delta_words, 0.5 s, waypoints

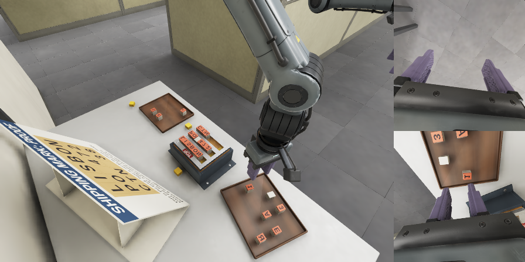R 160 469 271, 1 100 0, -92 1 -39, 34. L 665 344 607, 0 100 0, 50 0 87, 94. Camera 561, -1 74 67, 100 2 0

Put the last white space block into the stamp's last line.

R right 45 down 44 near 44 cw 6 L right 0
